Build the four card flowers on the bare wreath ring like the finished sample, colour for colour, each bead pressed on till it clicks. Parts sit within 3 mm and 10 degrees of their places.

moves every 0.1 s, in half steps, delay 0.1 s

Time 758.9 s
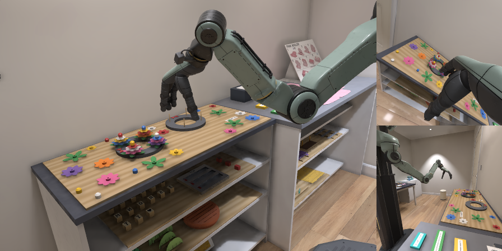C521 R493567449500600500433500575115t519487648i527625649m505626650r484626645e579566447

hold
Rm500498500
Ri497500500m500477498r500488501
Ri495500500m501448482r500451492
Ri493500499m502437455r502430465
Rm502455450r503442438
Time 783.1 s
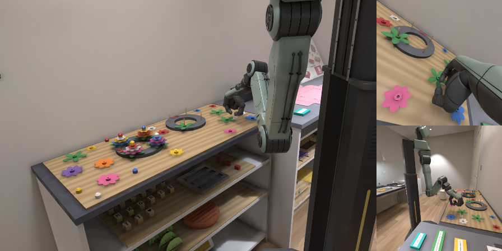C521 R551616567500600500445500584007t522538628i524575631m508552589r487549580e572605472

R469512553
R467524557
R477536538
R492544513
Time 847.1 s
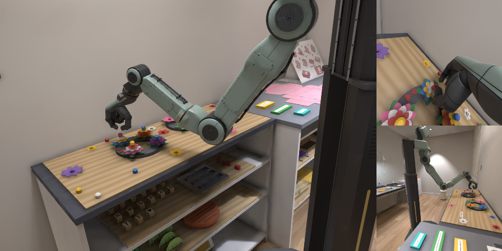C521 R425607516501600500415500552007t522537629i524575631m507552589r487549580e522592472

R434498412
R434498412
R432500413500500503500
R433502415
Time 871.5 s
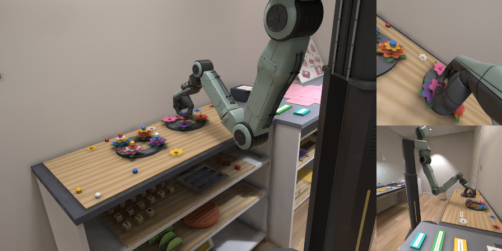C521 R492610558500600500435500576002t522540629i524568631m508554576r487551567e553602478

R500510500
R500512500
R500510500
R500510500
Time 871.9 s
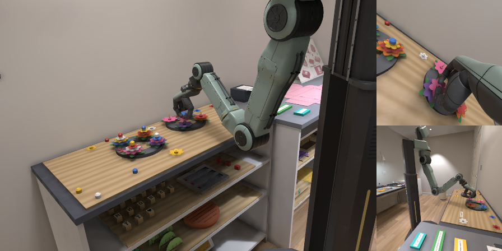C521 R492613558500600500436500577002t522540629i524568631m508554576r487551567e553602477

R500512500
R500512500
R502512499
R502510499
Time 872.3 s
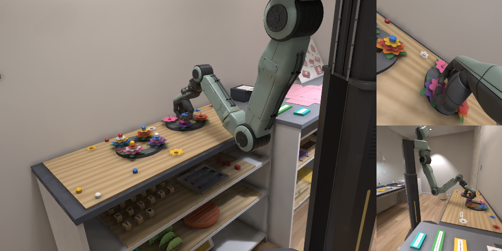C521 R492615558500600500436500577002t522540629i524568631m508554576r487551567e554603476

R500510500
R500512500
R500508500t500503499i500497499
Rt500501500i500500501
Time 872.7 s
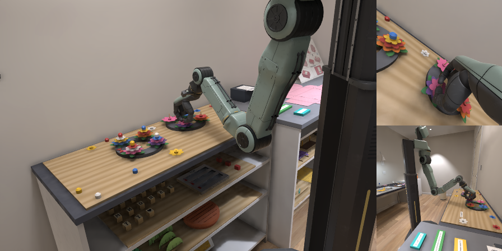C521 R492618558500600500436500577002t522540629i524568631m508554576r487551567e554603474

Rt500499500i500501500
hold
Rt500498500i500502499
Rt500496500i499506500m500499506r500498505
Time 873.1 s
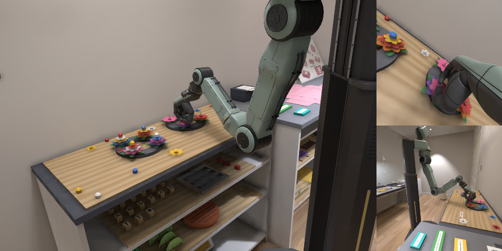C521 R492618558500600500436500577003t522539629i524569631m508554576r487551567e554603474

Rt500497500i499506500m500499507r500499506
Rt500499500m500500507r500499508
Rt500501500m499500507r500499507
Rm499500506r500499505
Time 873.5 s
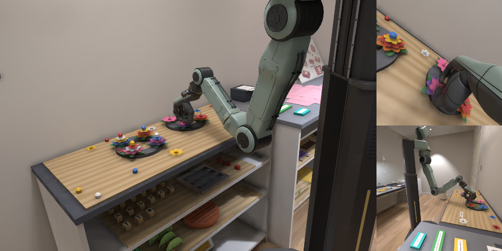C521 R492618558500600500436500577009t522536629i523575631m508553584r487550575e554603474

Rm500500503r500499503
Rm500500502
Rr500500501
hold
Rm500500501
R499488498
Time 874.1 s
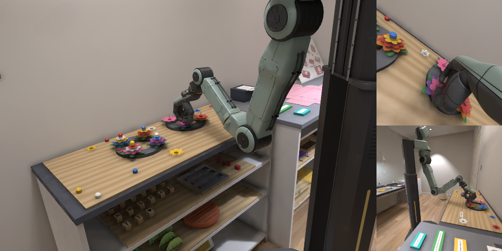C521 R492618558500600500436500577008t522537629i523576631m508552589r487549579e554603474

R500466497
R497460475500504500500
R491476435500510500500
R489492408500514500500
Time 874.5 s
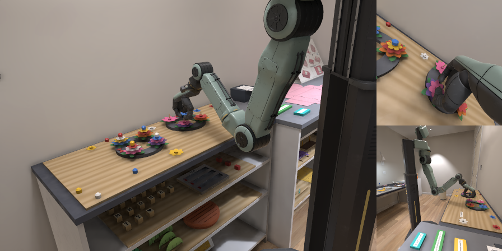C521 R491612554500600500438500578008t522537629i523576631m508552589r487549579e553603475

R488496399499516498500
R488498399499516498500
R486500400499516498500
R486502400500518500500
